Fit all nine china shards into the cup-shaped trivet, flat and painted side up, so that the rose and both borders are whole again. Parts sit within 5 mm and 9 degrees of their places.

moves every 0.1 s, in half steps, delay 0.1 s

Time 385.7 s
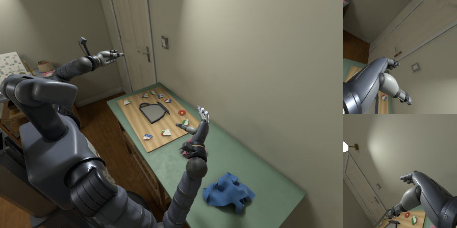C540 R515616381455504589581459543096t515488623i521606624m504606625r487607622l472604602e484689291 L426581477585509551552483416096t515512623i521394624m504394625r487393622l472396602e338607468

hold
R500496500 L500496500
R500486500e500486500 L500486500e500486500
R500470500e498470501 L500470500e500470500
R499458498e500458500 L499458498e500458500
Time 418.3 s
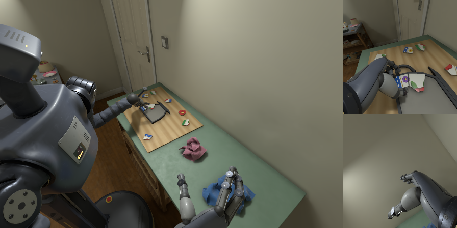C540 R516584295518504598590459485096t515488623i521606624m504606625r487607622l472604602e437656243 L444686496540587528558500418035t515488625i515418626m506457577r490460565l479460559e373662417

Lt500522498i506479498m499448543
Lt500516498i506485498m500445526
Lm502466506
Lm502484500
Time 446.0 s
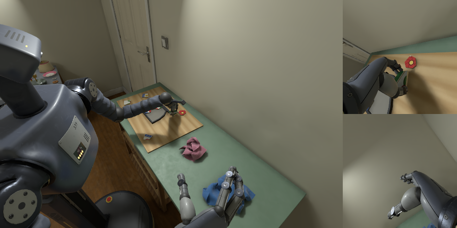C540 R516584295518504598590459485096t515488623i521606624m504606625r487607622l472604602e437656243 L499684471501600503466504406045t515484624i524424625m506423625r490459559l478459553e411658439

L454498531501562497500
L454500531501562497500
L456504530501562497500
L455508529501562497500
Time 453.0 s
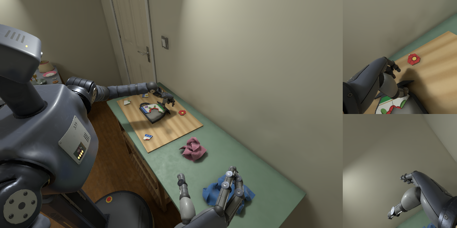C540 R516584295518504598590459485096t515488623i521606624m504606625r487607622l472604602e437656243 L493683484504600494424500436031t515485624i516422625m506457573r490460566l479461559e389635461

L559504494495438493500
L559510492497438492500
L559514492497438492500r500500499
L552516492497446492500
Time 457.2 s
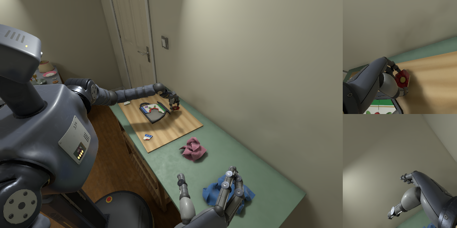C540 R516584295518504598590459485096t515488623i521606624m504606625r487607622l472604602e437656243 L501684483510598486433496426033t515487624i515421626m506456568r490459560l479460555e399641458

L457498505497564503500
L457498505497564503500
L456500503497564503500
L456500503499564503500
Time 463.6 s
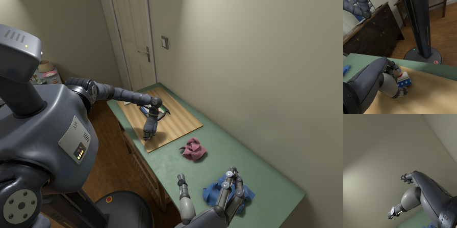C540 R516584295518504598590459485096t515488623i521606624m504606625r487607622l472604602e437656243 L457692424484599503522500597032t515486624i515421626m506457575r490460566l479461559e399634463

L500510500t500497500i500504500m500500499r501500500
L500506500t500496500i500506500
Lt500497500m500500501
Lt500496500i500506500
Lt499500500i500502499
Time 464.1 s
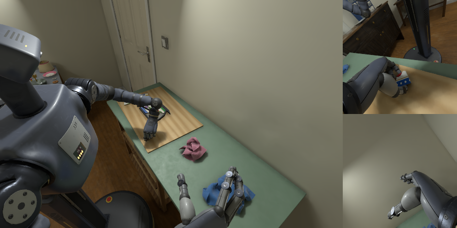C540 R515584295518504598590459485096t515488623i521606624m504606625r487607622l472604602e437656243 L457694424484599503522500597025t515481624i515427626m506457574r491460566l479461559e399635463

Lt500496500i501507499m500500499r499500499l500500499
Lm500500497r499500497l500500498
Ll500500497
L501500502t500495499i500505499m500500497r500500497
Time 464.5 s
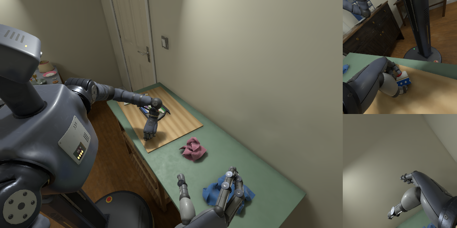C540 R515584295518504598590459485096t515488623i521606624m504606625r487607622l472604602e437656243 L457694424484599503522500597023t515481624i515428626m506457573r490460565l479461558e399635463

Lm500500497r500499497l500499498
L500498500t500496499i500504499m500500497
L498492501
L498484501r500499499
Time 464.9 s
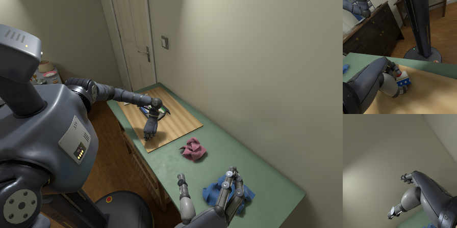C540 R516584295518504598590459485096t515488623i521606624m504606625r487607622l472604602e437656243 L457694424484599503522500597024t515481624i515428625m506457569r490459561l478460555e399635463

L500476500t500495500
L501470502500496500500
L500466511500486500500
L498468520500474500500
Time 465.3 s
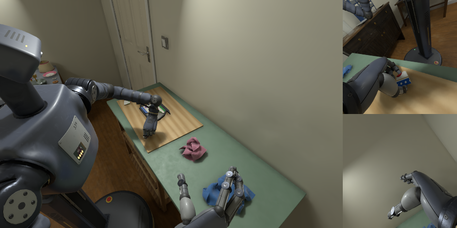C540 R516584295518504598590459485096t515488623i521606624m504606625r487607622l472604602e437656243 L457688424484599503520500598023t515481625i515428625m506457568r490459561l478460555e398632464

L499478532498460501500
L500488542498448501500
L500494547498440501500
L498498549498436501500
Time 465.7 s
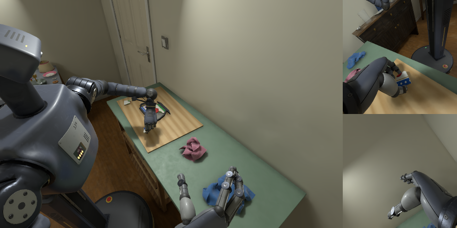C540 R516584295518504598590459485096t515488623i521606624m504606625r487607622l472604602e437656243 L457684431484599497488501599023t515481625i515428625m506457568r490459561l478460555e390627466

L496500550499434498500
L498500549499434498500
L498500549499436498500
L498500549499436498500
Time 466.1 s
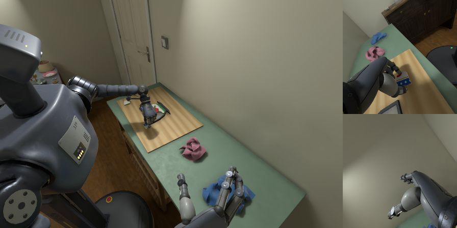C540 R515584295518504598590459485096t515488623i521606624m504606625r487607622l472604602e437656243 L456684442489599488442503581023t515481625i515428625m506457568r490459561l478460555e375629460

L498500547500436500500i501505499l501500499
L498500547500436500500
L498500547499436498500
L496500548499436498500i500504500
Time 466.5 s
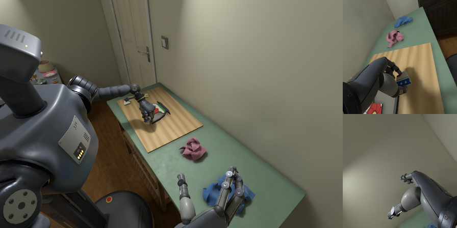C540 R516584295518504598590459485096t515488623i521606624m504606625r487607622l472604602e437656243 L456684452496599484411504545023t515481625i515429625m506457568r490459560l479460555e364633452

L495500546501436497500
L497502546501436497500t501495499
L499502545501436497500
L497504546501434497500i501505499
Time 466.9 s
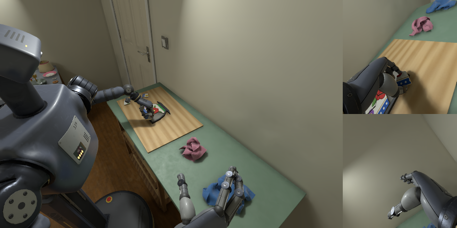C540 R516584295518504598590459485096t515488623i521606624m504606625r487607622l472604602e437656243 L456684461505599484400506505023t515481625i515428626m506457568r490459560l479460555e357637442

L497506546501434497500
L499510545499438498500m500499499
L501510540500444500500
L499512532502452499500e525548455
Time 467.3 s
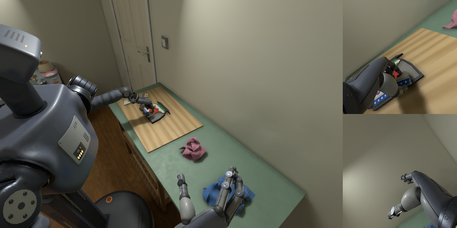C540 R515584295518504598590459485096t515488623i521606624m504606625r487607622l472604602e437656243 L456686473514598489412507453024t516481624i515428626m506456568r490459560l479460555e355643433

L499510522502466499500
L500506511502482499500i500504499
L499502504500492500500
Lm500500501
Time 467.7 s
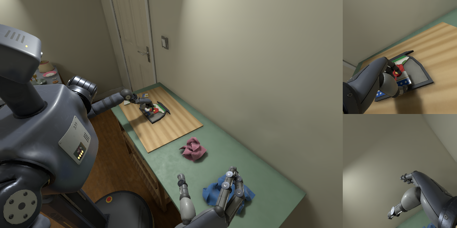C540 R516584295518504598590459485096t515488623i521606624m504606625r487607622l472604602e437656243 L456687477517598493424508436024t516481624i515428625m506456567r490459560l479460555e359651426

L501500502501500502500
hold
hold
L502502499500502500500
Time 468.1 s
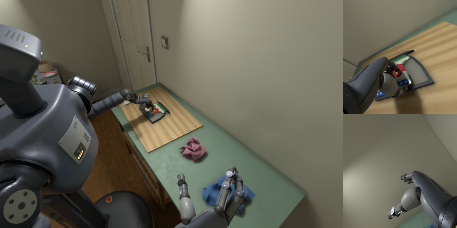C540 R516584295518504598590459485096t515488623i521606624m504606625r487607622l472604602e437656243 L456688477516598493424508435024t516481624i515428625m506456568r490459560l479460555e360651426

L502504499502504499500
L500506500
L500508500
L500508500
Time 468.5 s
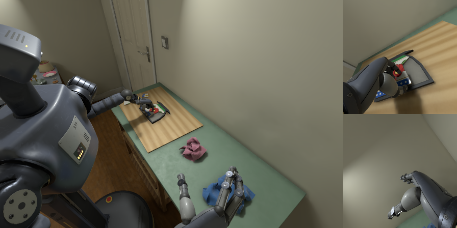C540 R516584295518504598590459485096t515488623i521606624m504606625r487607622l472604602e437656243 L456689477516598493423508436024t516481624i515428625m506456568r490459560l479460555e360651426

L500506500
hold
L497500499
L496500499
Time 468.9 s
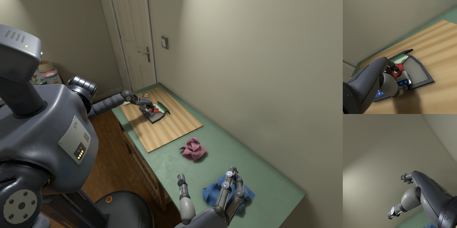C540 R516584295518504598590459485096t515488623i521606624m504606625r487607622l472604602e437656243 L456690477516598494423508436024t516481624i515428625m506456568r490459560l479460555e360651426

Lt499497500i500503500
Lt500499500i500501500
Lt500501500i500499500
Lt500502500i500498500
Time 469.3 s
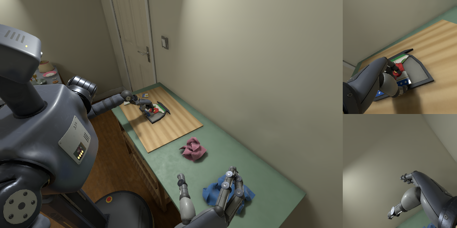C540 R516584295518504598590459485096t515488623i521606624m504606625r487607622l472604602e437656243 L455690477516598494423509436024t515481624i515428626m506456568r490459560l479460555e360651425

Lt500503500i500498500
Lt500501500i500497500m500500501r500500501l500500501
Lm500501503r500501503l500500502
Lm500501504r500502503l500500503
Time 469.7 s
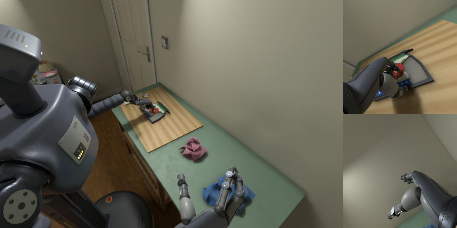C540 R516584295518504598590459485096t515488623i521606624m504606625r487607622l472604602e437656243 L455690477516598494423508436028t515483624i515424626m506456569r490459561l479460555e359651425

Lm500500504r500501503l500500502
Lm500500503r500500502l500500502
Lr500500502
Lr500500502
Ll500501501
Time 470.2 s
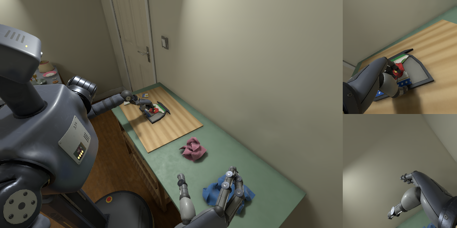C540 R516584295518504598590459485096t515488623i521606624m504606625r487607622l472604602e437656243 L455690477516598494423508436028t515483624i515424626m506457574r490460565l478460558e359651425

hold
L500496500
L499490503
L498484511497496499500l501500500
L493480524495490498500t500504500i500496500
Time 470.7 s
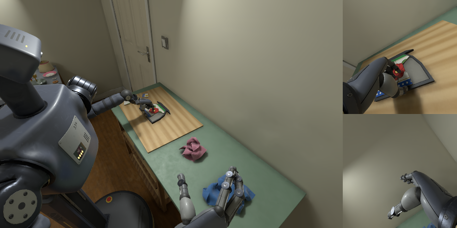C540 R516584295518504598590459485096t515488623i521606624m504606625r487607622l472604602e437656243 L455688478516598493423508436028t515483624i515424626m506457574r490460566l478461559e359651426

L486478551492478496500t500507500i500493500
L477480580489468493500t500506500
L471486605488460489500
L468494619487452488500
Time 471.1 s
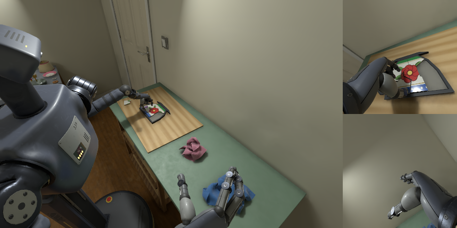C540 R516584295518504598590459485096t515488623i521606624m504606625r487607622l472604602e437656243 L452684491522597490437507423037t515489624i515417626m506457574r490460566l479461559e361651429

L466500626486448486500
L464504627488448485500
L464510625490448484500
L465516623492450484500
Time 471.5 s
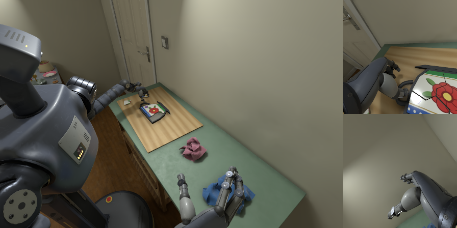C540 R516584295518504598590459485096t515488623i521606624m504606625r487607622l472604602e437656243 L446684514534593491466503406038t515489624i515417626m506457574r490460566l479461559e370652435

L468518609494454483500
L474520590497460486500
L483516561499472492500
L491510535501484496500
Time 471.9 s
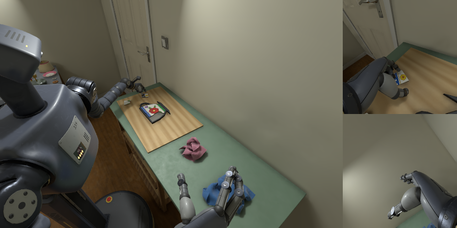C540 R516584295518504598590459485096t515488623i521606624m504606625r487607622l472604602e437656243 L440687538547588499498500400038t515489624i515417626m506457574r490460566l479461559e381653442

L495506515
hold
L500500500
hold
hold
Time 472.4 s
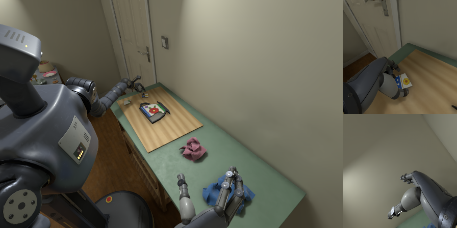C540 R516584295518504598590459485096t515488623i521606624m504606625r487607622l472604602e437656243 L439689543549587502505500400038t515489624i515417626m506457574r490460566l479461559e384652443

L500510500
L500518500503498501500
L500522500
L500520500t500497500i500504500
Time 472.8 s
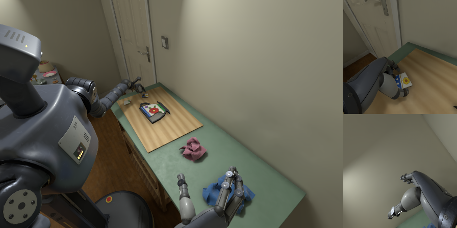C540 R516584295518504598590459485096t515488623i521606624m504606625r487607622l472604602e437656243 L439691543549587503506500400038t515489624i515417626m506457574r490460566l479461559e384653443

L501516502t500494500r500500499
L500510500t500496500i500503500r500499500
L500506500t500496500i500505500
Lt499496500i500505500
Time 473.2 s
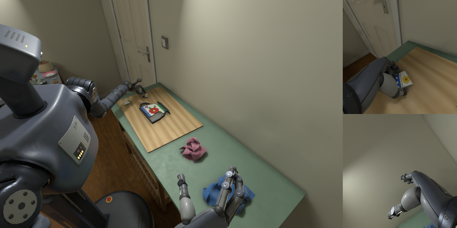C540 R516584295518504598590459485096t515488623i521606624m504606625r487607622l472604602e437656243 L439694543549587504506501400032t516486624i515420626m506457574r490460566l479461559e385653442

Lt499496500i500505500
Lt499500500i500501500
Lt500496499i501505499r500500499
Lt500495499m500500497r500500497l500500498
L500504500i500505499
L500502500t499494500m500500497r500500497l500500497
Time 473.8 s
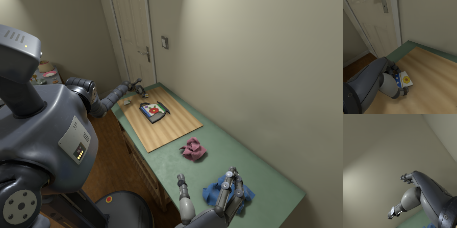C540 R515584295518504598590459485096t515488623i521606624m504606625r487607622l472604602e437656243 L439694543549587504506501400030t516486624i515425625m506457573r490459565l479461559e385653442

L500500500m500500497r500500497
Lm500500497l500499498
L500494500r500499498
L500486500
